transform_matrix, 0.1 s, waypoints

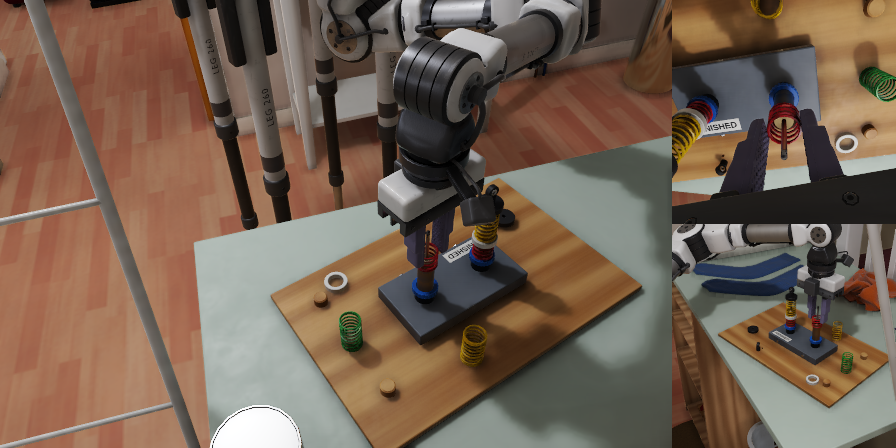R 692 -224 124, 0 0 -100, 2 -100 0, 27. Base. Camera 1026 -535 624, -61 35 -71, 56 83 -8
matrix: 1.000 0.023 -0.002 0.692 0.023 -1.000 -0.003 -0.224 -0.002 0.003 -1.000 0.124; gripper: 0.027
base: 0.000 0.000 0.000

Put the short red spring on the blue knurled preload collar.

matrix: 0.999 0.033 -0.001 0.693 0.033 -0.999 -0.011 -0.224 -0.001 0.011 -1.000 0.088; gripper: 0.024
